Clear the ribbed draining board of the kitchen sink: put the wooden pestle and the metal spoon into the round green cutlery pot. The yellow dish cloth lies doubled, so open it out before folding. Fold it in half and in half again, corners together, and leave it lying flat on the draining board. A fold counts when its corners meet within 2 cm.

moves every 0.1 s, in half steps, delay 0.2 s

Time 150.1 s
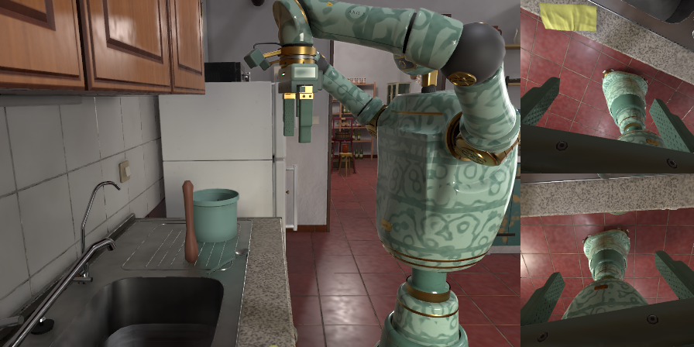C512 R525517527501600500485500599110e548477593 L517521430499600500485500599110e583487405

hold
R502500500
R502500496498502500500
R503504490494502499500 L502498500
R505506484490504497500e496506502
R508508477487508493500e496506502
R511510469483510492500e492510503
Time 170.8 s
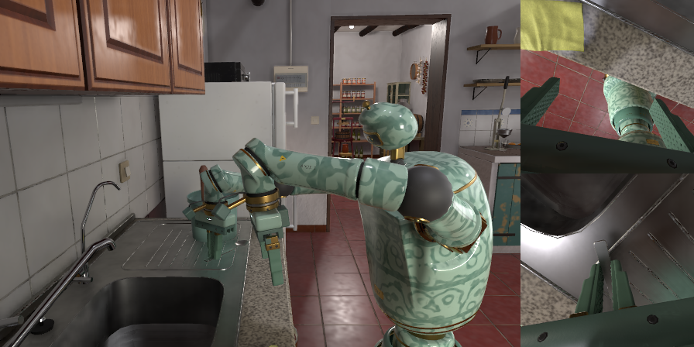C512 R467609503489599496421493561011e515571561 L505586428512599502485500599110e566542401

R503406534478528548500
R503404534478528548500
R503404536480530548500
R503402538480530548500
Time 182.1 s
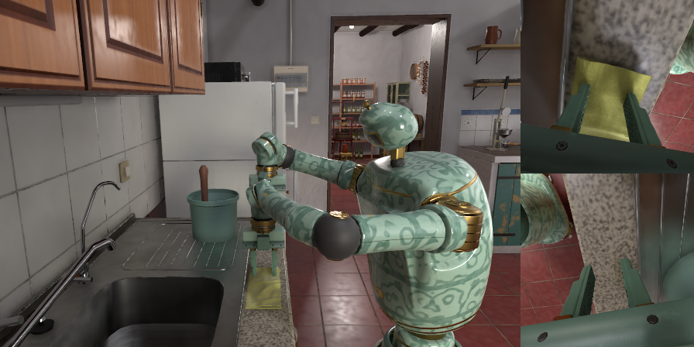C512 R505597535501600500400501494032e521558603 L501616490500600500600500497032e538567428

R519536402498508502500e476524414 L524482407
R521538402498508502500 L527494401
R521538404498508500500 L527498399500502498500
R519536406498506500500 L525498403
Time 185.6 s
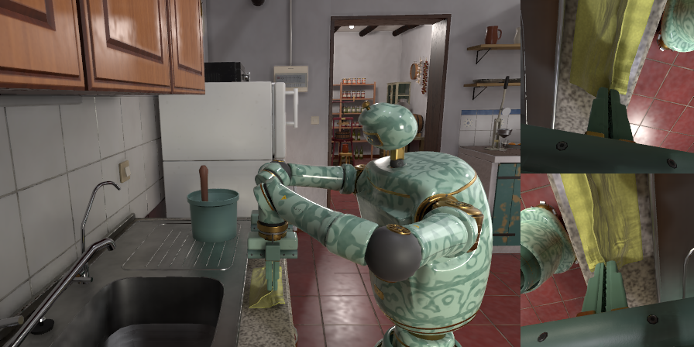C512 R504607496495600500400495502002e515563567 L503605454495600500600505498002e554565402

R420416499500502522500e512464481 L418418502500502522500
R410428500500502522500 L408428501500502522500
R398444501500500522500 L396444502500500520500
R398460501500500520500 L396462502500500520500
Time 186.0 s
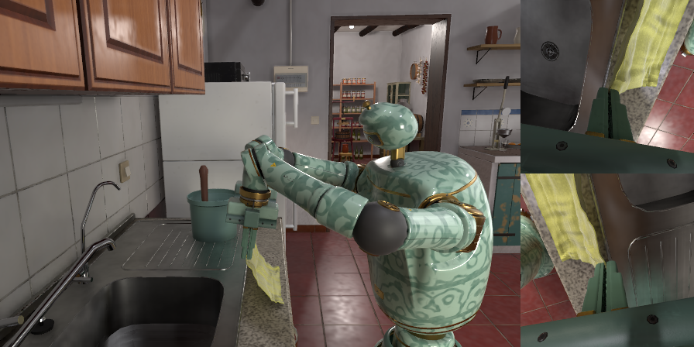C512 R487589497482598500402482503002e518554563 L486587454481598501598519497002e549558410

R428486503500502520500 L426488501498500520500
R470510501500502520500 L468510501498500520500
R520532498500500518500 L518532500500500518500
R554548499501500514500 L554548501501500514500
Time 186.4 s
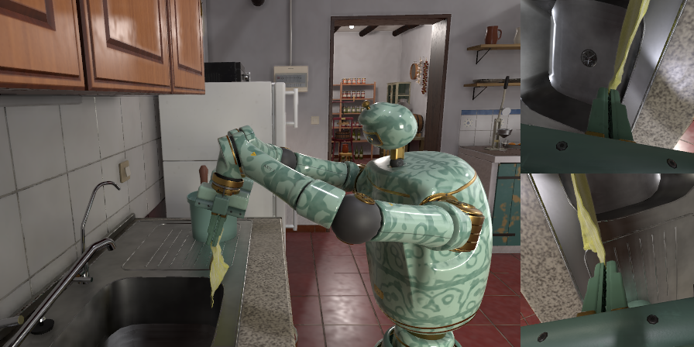C512 R472586498469595501405469503002e518555559 L470584455469595501595531497002e544559418

R570558500501500510500 L572556499501500510500
R572560499501500508500 L574558499501502510500
R570560500501500506500 L572560501501502508500
R570560500501500506500 L572560501501500506500
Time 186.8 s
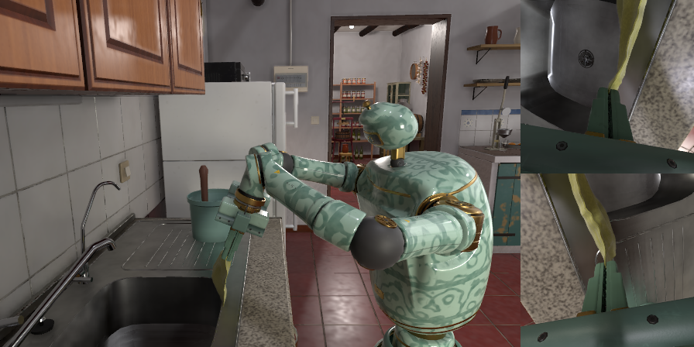C512 R484597497460591501409460503002e516559567 L483595455460592501592540497002e552567404

R568556500501500506500e496518500 L570556500501500506500
R564552500501500506500 L566552500501500506500
R558544499501500506500 L558546501501500506500
R552538499501500506500 L552540501500500504500
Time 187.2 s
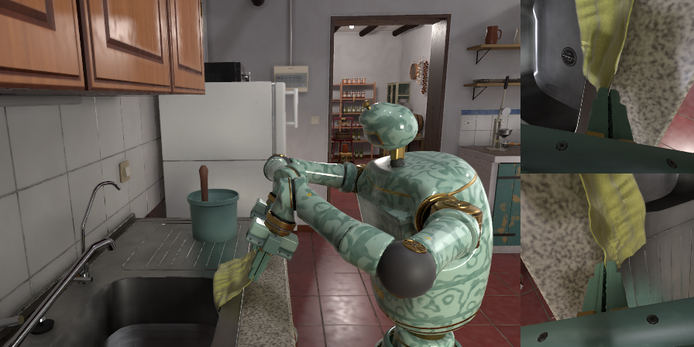C512 R498609496455589502411455503002e515562567 L497607454455589501589545497002e561574395

R548536500500500504500 L548534502500500504500
R544534500500500504500 L546532502500500504500
R540530500500500504500 L544532500500500504500
R538526498500500504500 L538528500500500504500
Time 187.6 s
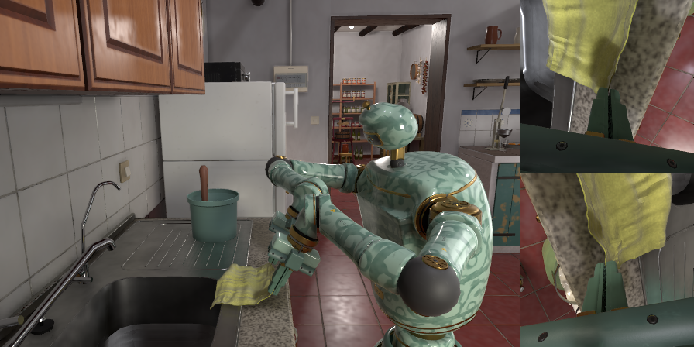C512 R509617496452588502413452503001e516562564 L507615454452587502587548498002e568578390

R524516500 L524516500
hold
hold
hold
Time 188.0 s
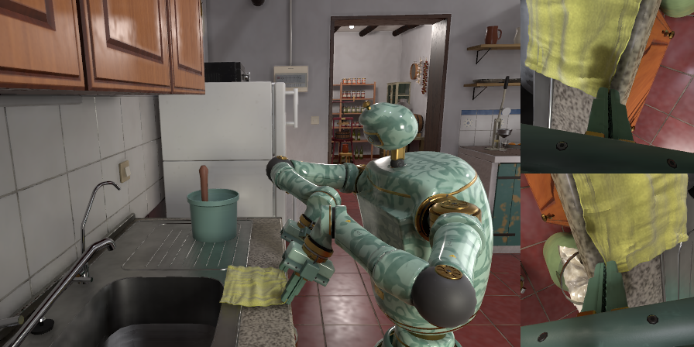C512 R514620496450587502413450503001e516562562 L513618454450587502587550498002e571580388

R514500497 L514500497
R526502494e503502486 L526502496
R522500496e503502488 L522500496
Re502500496
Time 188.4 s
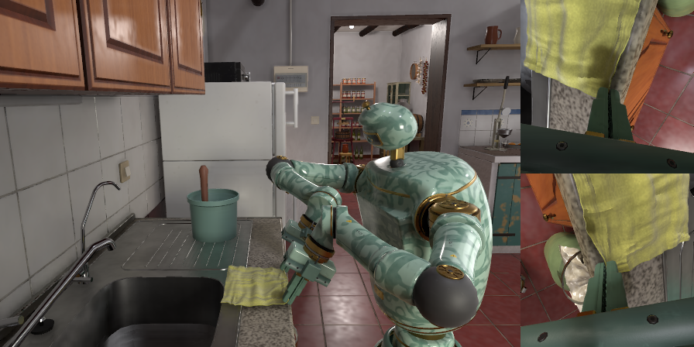C512 R517621495450587502413450503001e517562560 L516619453450587502587550498002e573580387

hold
R500500500
hold
R502500500500500500526 L500498500500500500527
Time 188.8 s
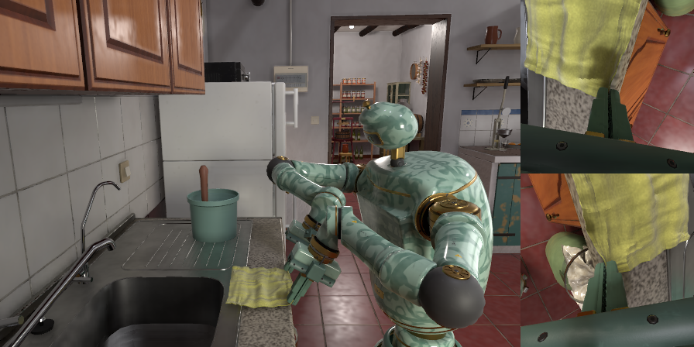C512 R517621495450587502413450503001e517562560 L516619453450587502587550498002e574580387

hold
hold
hold
R502496502 L504496500
R514480501500500498500 L514482501500500498500
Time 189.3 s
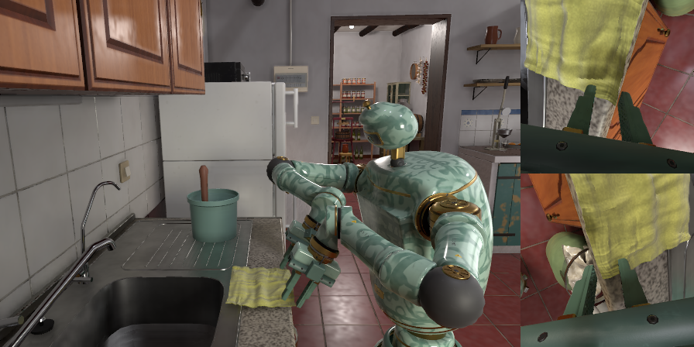C512 R517621495450587502413450503027e517562559 L516619453450587502587550498029e574580387

R522462500499500492500 L522464500499500492500
R504448500500500478500 L502450500498500476500
R472446501499500464500 L472448501499500464500
R436468504499500464500 L436470502501500464500
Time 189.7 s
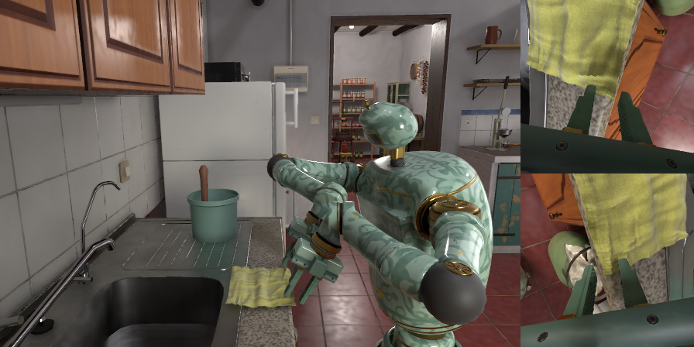C512 R520616495454589502411454503027e517558561 L519614453454589501589546498029e572574388

R414492504499500470500e486544527 L414496502499500470500
R404502501500500474500e489550511 L403508499500500474500
R402504503500500476500e494542497 L401510499500500476500
R402502503500500478500 L401510499500500478500
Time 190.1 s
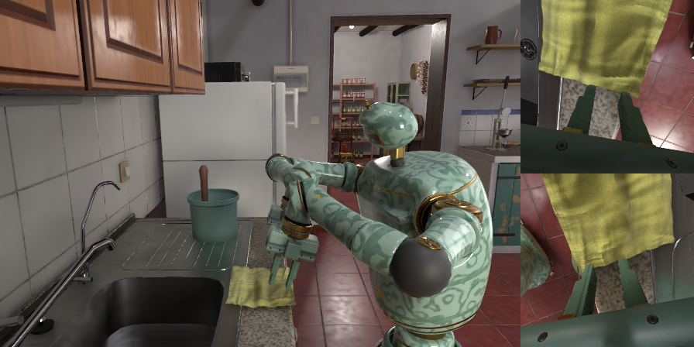C512 R506610495478597501403478503027e515565567 L504609453478598501597522497029e558570398

R406502501500500478500 L405510499498500478500
R422504501500500482500 L422508499498500482500
R442504501499500488500 L442506499499500488500
R470500501499500494500 L470504499
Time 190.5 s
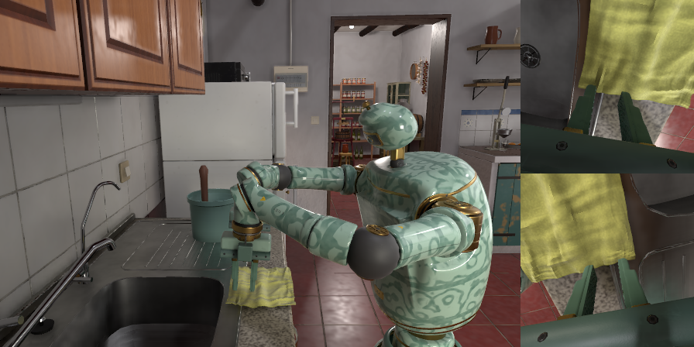C512 R485611496496600500400496503027e516569560 L484611454496600501600504497029e544569415

L490502499498498500500
hold
hold
hold
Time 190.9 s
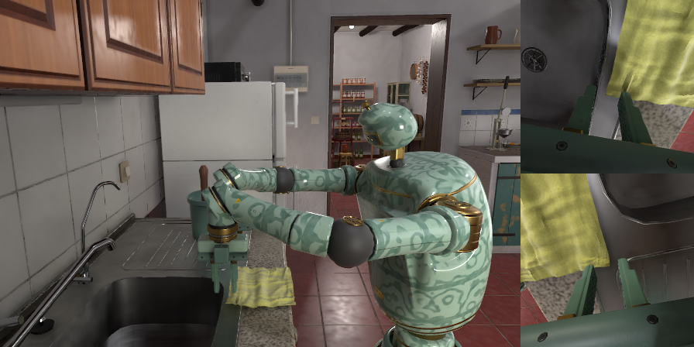C512 R480611497501600500400501503027e516570557 L478611454500600500600500497029e541569420

hold
hold
L502500500
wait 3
R504518500500500496503 L506514503500500496500
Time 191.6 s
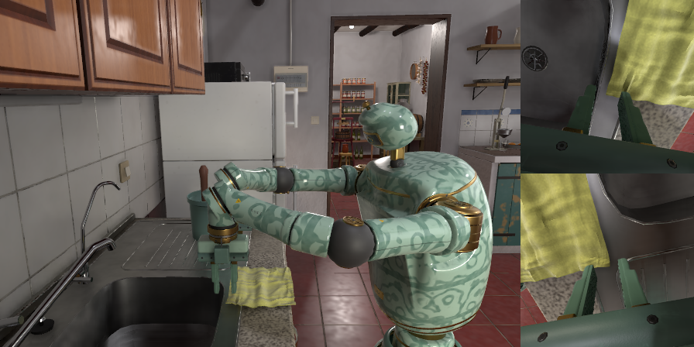C512 R480611497500600500400500503027e516570557 L478612454500600500600500497029e541570419

R506536499499498494500 L511530507499500492500
R506544499499498494500 L509534507499500492500
R506540499499500494500 L506528503499498494500
R506530499 L506524501
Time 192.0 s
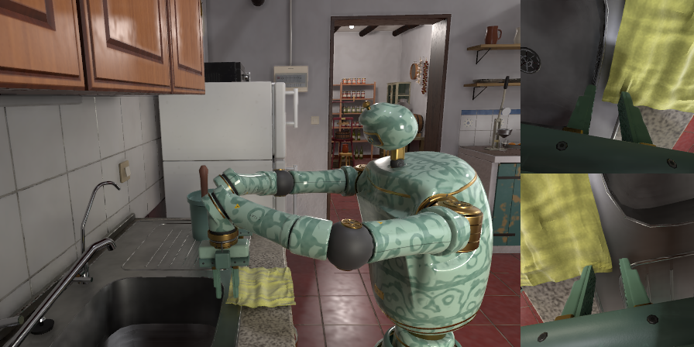C512 R480618496504600500400504502030e516574557 L480617455504600500600496497029e540572420

R502522500 L504518502
R500512502 L502508502
L500506500
hold
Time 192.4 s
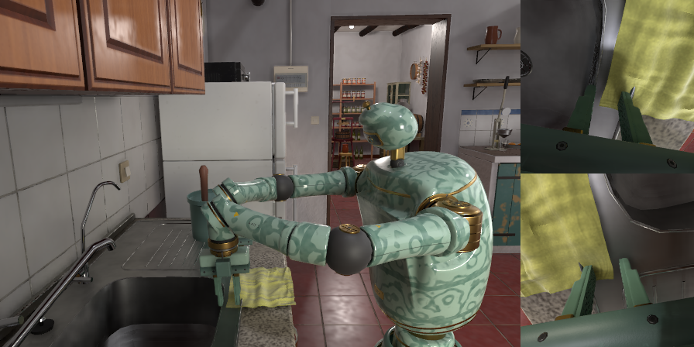C512 R481622496505600500400505502031e516576557 L480620455505600500600495498029e540574420

hold
R500506502502500498469 L500504500500502500471
hold
R504504502
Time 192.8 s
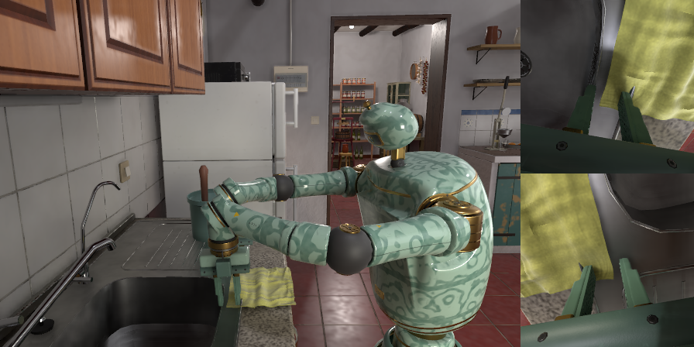C512 R480622496504600500400504502008e516576557 L479620455506600500600494498004e540574421

hold
R500504500 L500508498
hold
R500504500 L500508498
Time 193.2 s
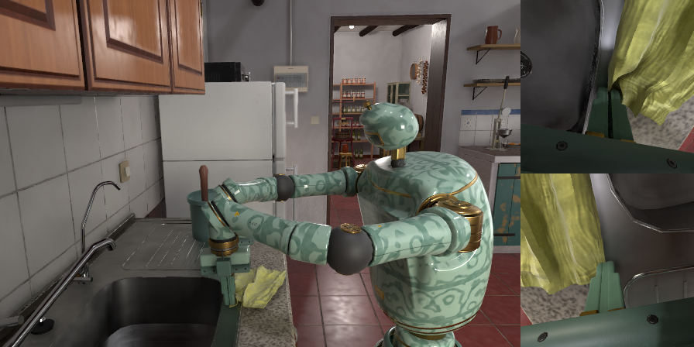C512 R481622496505600500400505502000e516576557 L480620455506600500600494498002e540574420

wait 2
R496504500501502506500
R492504501499502510500
R488504501501502508500
R486502501 L500506498
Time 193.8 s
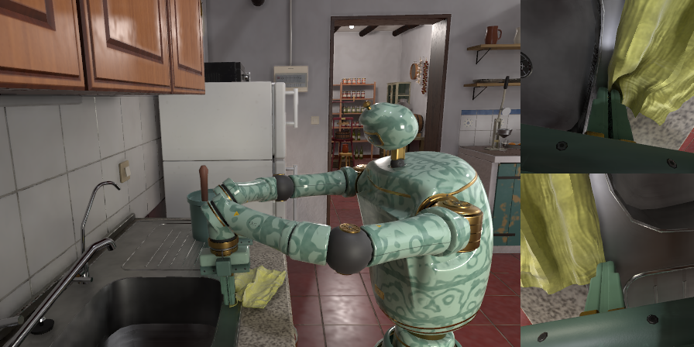C512 R481622496502600500400502503000e516576558 L480620455506600500600494498002e540574420

R488494501 L500500498
R494484501 L498490498
R500472500 L500478498
R506466501 L502472500
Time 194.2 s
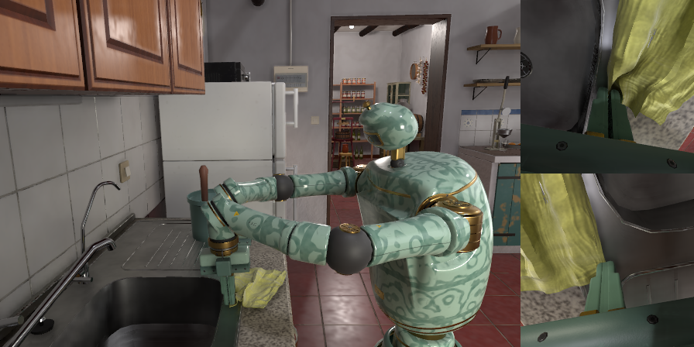C512 R479621496500600500400500503000e516575557 L480619455506600500600494498002e540573421

R506476501 L502480500
hold
R500498500
hold
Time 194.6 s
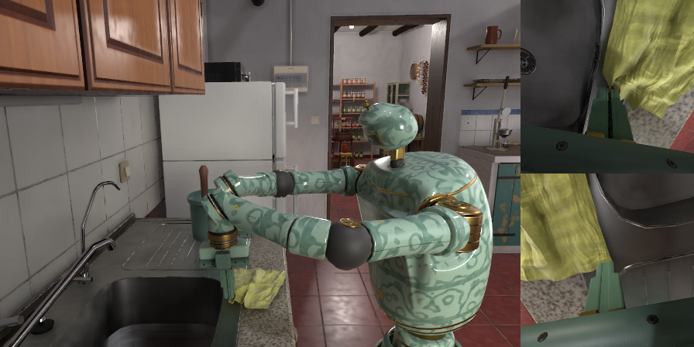C512 R479616497500600500400500504000e516573557 L480615455506600500600494498002e540571421

R502498500500500500532 L500500500
R504498500 L496506502
R504498500 L494516503
R506496499 L492520503
